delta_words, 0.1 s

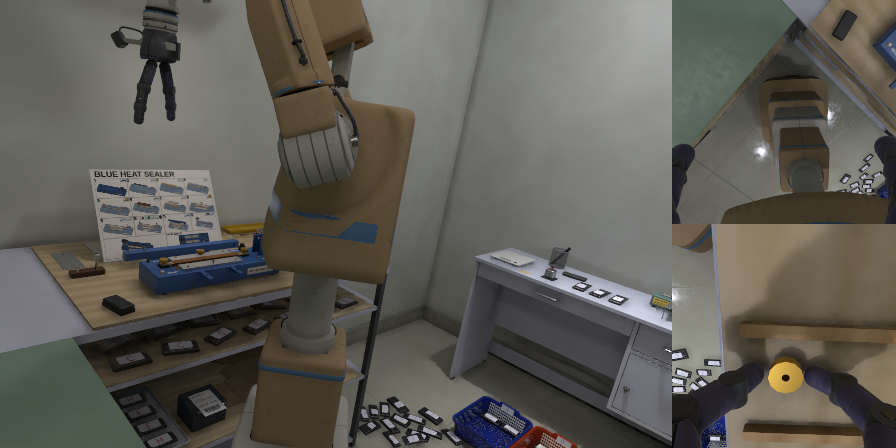R 82 575 1593, 0 100 0, -69 1 72, 29, tips 0 -23 146, 0 23 146. L -329 76 896, 0 100 0, 3 0 100, 126, tips 0 75 146, 0 -74 147. Base. Camera 600, 4 25 97, 99 -15 0

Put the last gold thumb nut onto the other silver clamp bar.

R down 2 away 1 tipaway 0 close 21t500505500i500496500 L right 0
